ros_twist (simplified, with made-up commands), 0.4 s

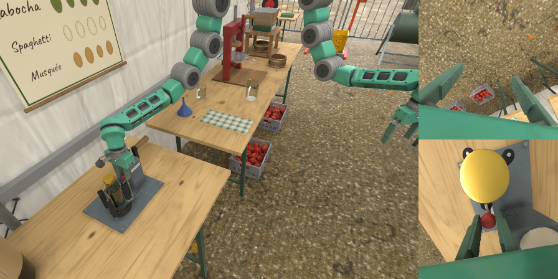R 303 -698 160, 7 -6 -100, -65 -76 0, 27. L 502 409 313, 0 0 -100, 0 -100 0, 104. Base. Camera 1023 -485 903, -75 17 -64, 23 97 -2

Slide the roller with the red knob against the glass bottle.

right_twist: {linear: {x: 0.000, y: 0.000, z: 0.000}, angular: {x: 0.00, y: 0.00, z: 0.00}}
right_gripper: {position: 0.041}
left_twist: {linear: {x: 0.000, y: 0.000, z: 0.000}, angular: {x: 0.00, y: 0.00, z: 0.00}}
left_gripper: {position: 0.104}
cmd_vel: {linear: {x: 0.000, y: 0.000}, angular: {z: 0.000}}
